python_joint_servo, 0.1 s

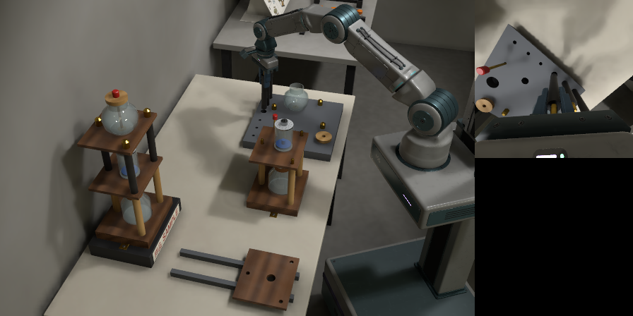R joints 57 59 -6 61 6 60 -78, 397 -580 134, 0 -1 -100, 26 -96 1, 20. Torso joints 533. Base. Camera 944 1205 1325, -18 -75 -64, -97 25 -2
arm.servo_j([0.992, 1.022, -0.108, 1.061, 0.103, 1.051, -1.365])
arm.gripper.move(0.020)
torso.move(0.533)
base.move(0.000, 0.000, 0.000)

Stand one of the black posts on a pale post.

arm.servo_j([0.981, 0.877, -0.110, 1.201, 0.097, 1.060, -1.360])
arm.gripper.move(0.010)
